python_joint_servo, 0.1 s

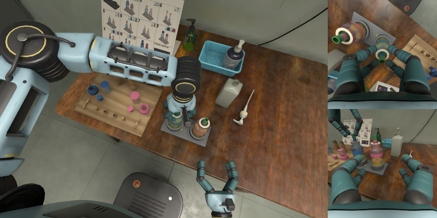R joints -65 11 2 135 -33 20 128, 324 -190 131, 94 33 -7, 33 -94 -1, 81, tips 18 -49 131, 19 49 131, -19 49 131, -19 -49 131. L joints 101 13 -104 92 100 -78 16, 439 -12 184, 0 0 -100, -49 87 0, 23, tips 19 19 131, 19 -19 131, -19 -17 129, -19 16 130. Torso joints 679. Base. Camera 211 -41 711, 39 14 -91, 36 -93 1
right.servo_j([-1.127, 0.194, 0.043, 2.358, -0.577, 0.350, 2.235])
right.gripper.move(0.081)
right.move_thumb(0.018, -0.049, 0.131)
right.move_index(0.019, 0.049, 0.131)
right.move_middle(-0.019, 0.049, 0.131)
right.move_ring(-0.019, -0.049, 0.131)
left.servo_j([1.760, 0.234, -1.815, 1.608, 1.750, -1.362, 0.273])
left.gripper.move(0.023)
left.move_thumb(0.019, 0.019, 0.131)
left.move_index(0.019, -0.019, 0.131)
left.move_middle(-0.019, -0.017, 0.129)
left.move_ring(-0.019, 0.016, 0.130)
torso.move(0.679)
base.move(0.000, 0.000, 0.000)

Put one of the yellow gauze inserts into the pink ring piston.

right.servo_j([-1.127, 0.194, 0.041, 2.359, -0.578, 0.349, 2.234])
right.move_ring(-0.019, -0.050, 0.131)
left.servo_j([1.792, 0.343, -1.798, 1.717, 1.758, -1.388, 0.211])
left.move_thumb(0.019, 0.020, 0.131)
left.move_index(0.019, -0.020, 0.131)
left.move_middle(-0.019, -0.019, 0.131)
left.move_ring(-0.019, 0.019, 0.131)
